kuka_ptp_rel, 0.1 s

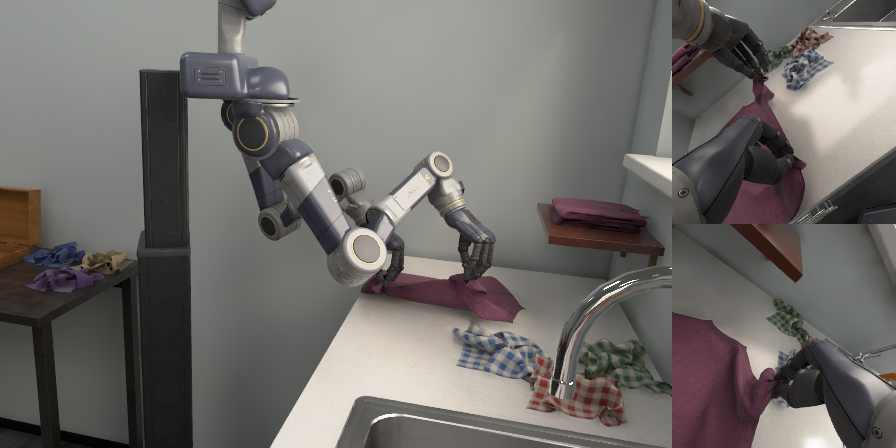R joints 37 46 -60 95 3 -109 64, 524 -272 1029, -8 -8 -99, 69 -72 0, 0, tips 16 38 125, 22 53 126, 8 50 125, -12 47 121, -28 49 109. L joints -20 22 -37 99 4 -80 27, 369 -141 976, -7 -8 -99, -81 58 1, 0, tips 19 -45 121, 23 -59 127, 5 -54 125, -12 -49 121, -28 -50 109. Torso joints 696. Base. Camera -73 -1368 1442, 25 93 -25, 97 -24 5

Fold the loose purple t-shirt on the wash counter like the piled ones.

R: PTP_REL {A1 -2.00, A2 1.03, A3 -0.41, A4 -1.54, A5 0.17, A6 0.27, A7 -0.29}
L: PTP_REL {A1 0.98, A2 -0.70, A3 0.52, A4 0.60, A5 0.91, A6 0.31, A7 -1.06}
